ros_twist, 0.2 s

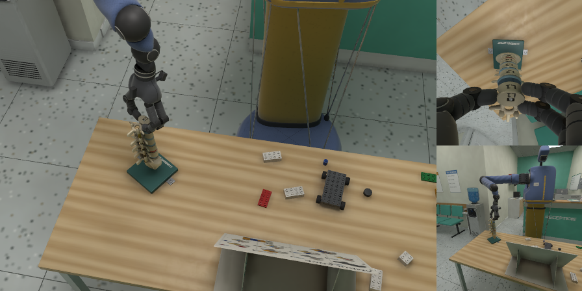R 531 -545 273, 22 -13 -97, 64 77 4, 31, tips 0 -28 158, 15 27 161, -15 24 160. Base. Camera 1376 -249 1415, -56 -5 -83, -6 100 -1

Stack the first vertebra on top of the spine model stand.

twist: {linear: {x: 0.001, y: -0.003, z: -0.026}, angular: {x: 0.00, y: 0.00, z: 0.00}}
gripper: {position: 0.016}
thumb: {thumb_x: 0.000, thumb_y: 0.000, thumb_z: 0.000}
index: {index_x: 0.000, index_y: 0.000, index_z: 0.000}
middle: {middle_x: 0.000, middle_y: 0.000, middle_z: 0.000}
cmd_vel: {linear: {x: 0.000, y: 0.000}, angular: {z: 0.00}}
